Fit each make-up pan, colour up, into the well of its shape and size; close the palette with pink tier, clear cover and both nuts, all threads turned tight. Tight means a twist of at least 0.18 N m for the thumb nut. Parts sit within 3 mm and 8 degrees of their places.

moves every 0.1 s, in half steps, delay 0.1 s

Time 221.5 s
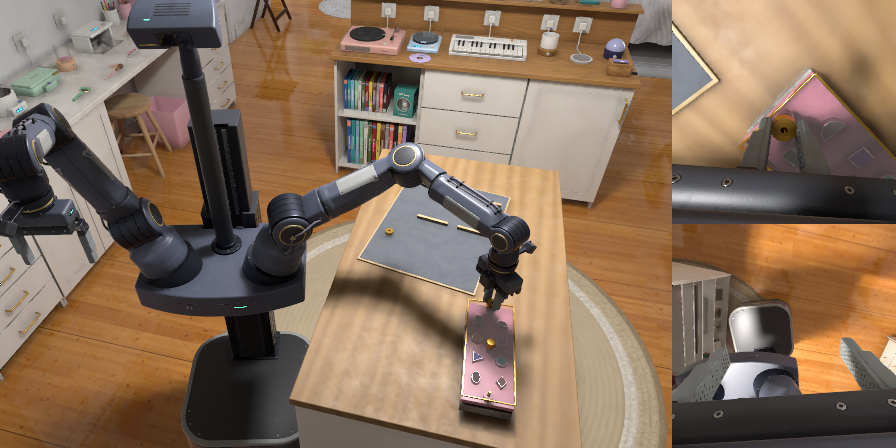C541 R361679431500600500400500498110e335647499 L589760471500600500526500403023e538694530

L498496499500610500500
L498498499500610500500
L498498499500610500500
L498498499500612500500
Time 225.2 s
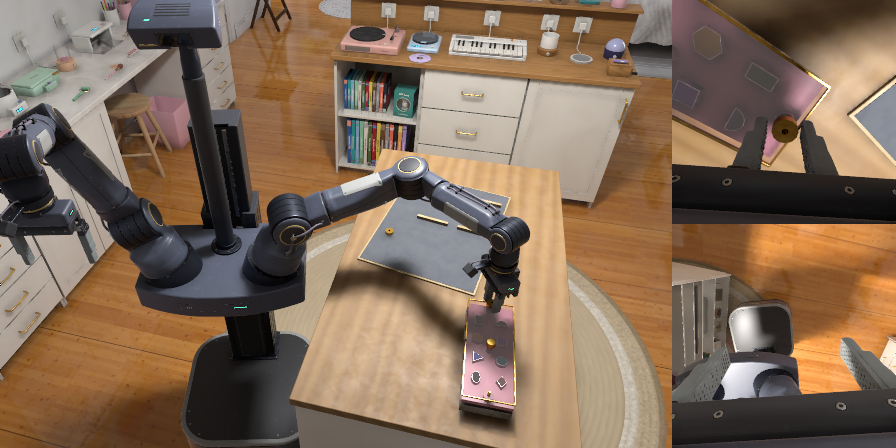C541 R361679431500600500400500498110e335648499 L589760471500600500447500585032e541706533

L499496502500390500500
L499496502500388500500
L497496501498390499500
L496498502500392500500
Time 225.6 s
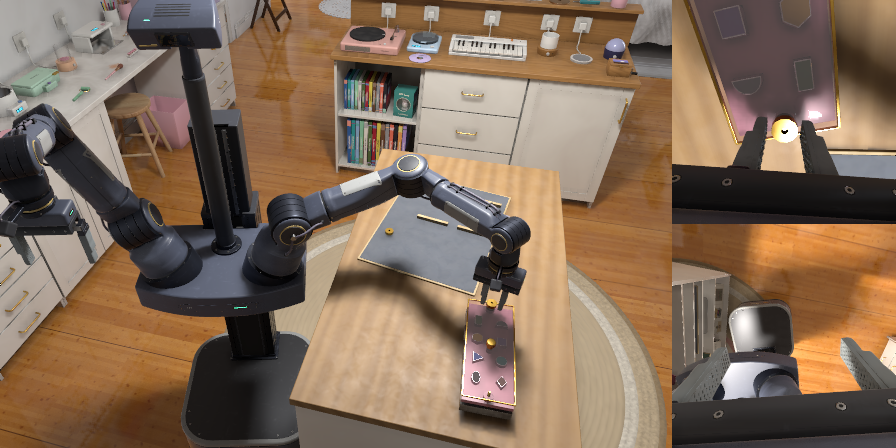C541 R362679431500600500400500498110e335648499 L589760471500600500405500530032e540702532

L498498503500390500500
L499498502500392500500e498494499
L497498501500390500500
L497498501500390500500
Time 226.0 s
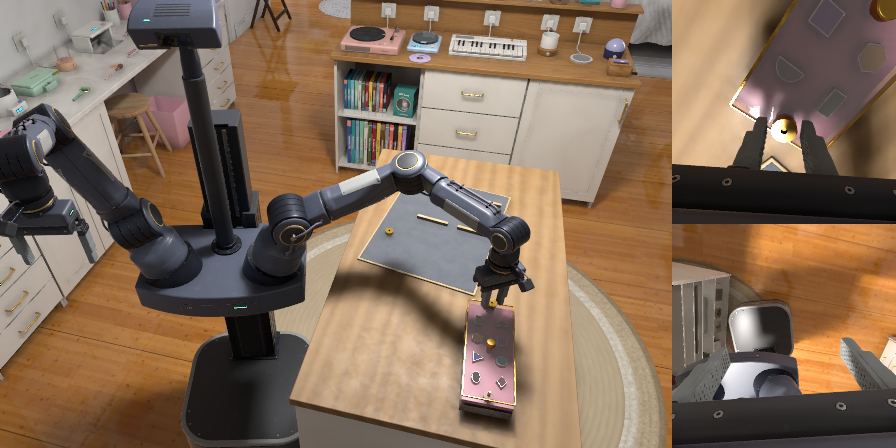C541 R362679431500600500400500498110e335647499 L589760471500600500412500452032e540700532

L499496502498390499500
L499498502498390499500
L498498503500388500500
L497498501500388500500
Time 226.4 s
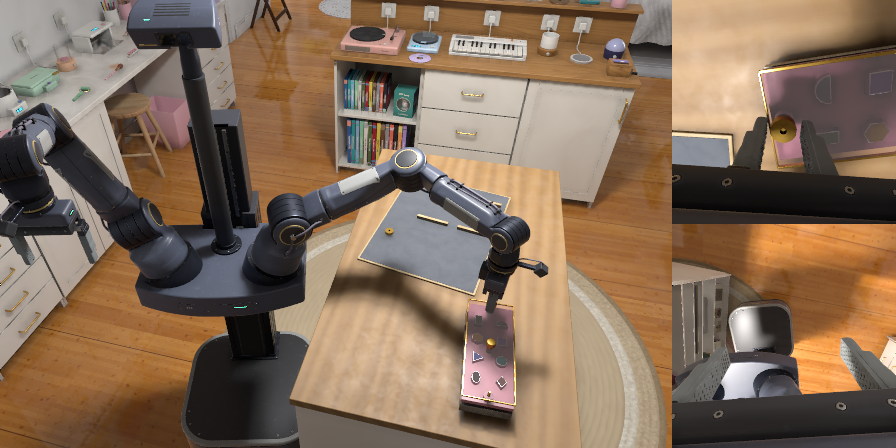C541 R361679431500600500400500498110e335647499 L589760471500600500474500404032e539697531

L499496502500390500500
L498496503500390500500
L498498503498390499500
L497498501498392499500
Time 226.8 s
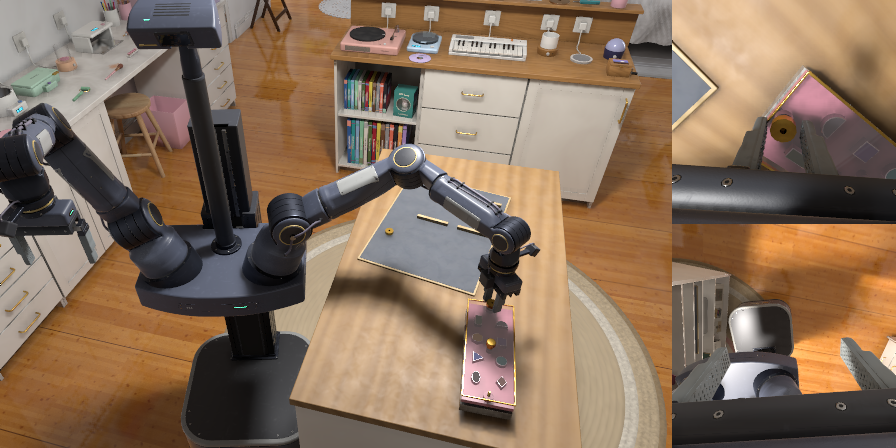C541 R362679431500600500400500498110e335647499 L589760471500600500552500415032e537693530

L497498501500390500500
L499498502500390500500
L498496503500390500500
L496496502500396500500
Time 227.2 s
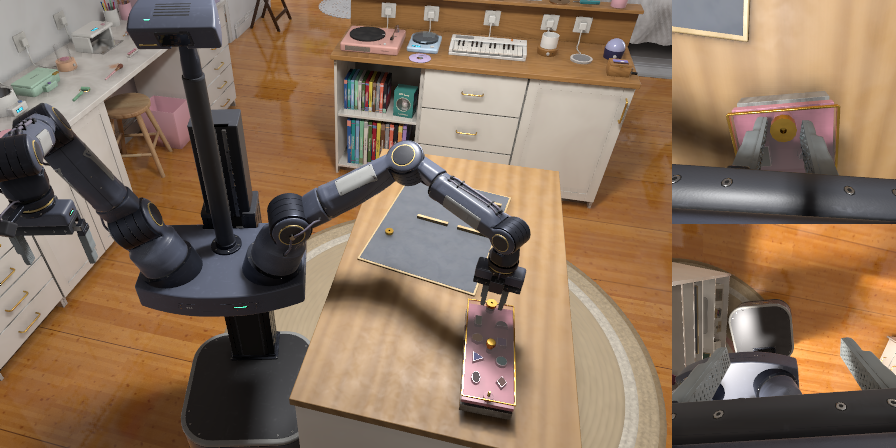C541 R362679431500600500400500498110e335647499 L589760471500600500598500479032e536689528

L497496501500412500500
L499498502500436500468
L499498502499462497500
L499498502499480497500
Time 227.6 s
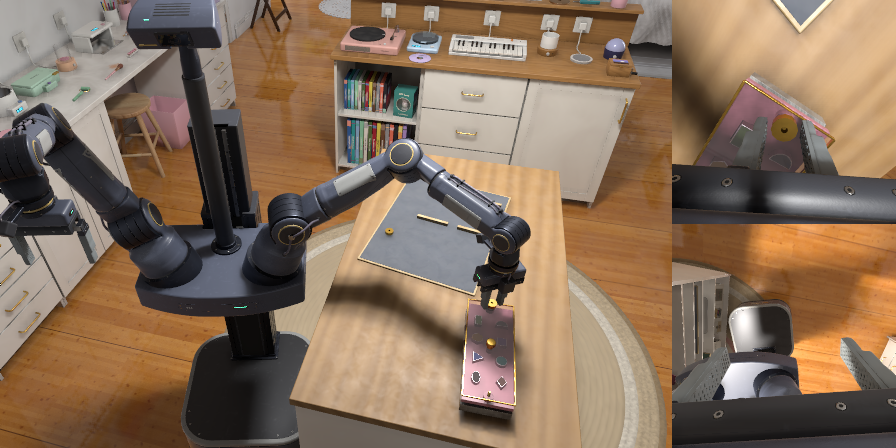C541 R362679431500600500400500498110e335647499 L589760471500600500593500536032e535687526

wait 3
L496498502500500500500
hold
hold
L496498502500546500500
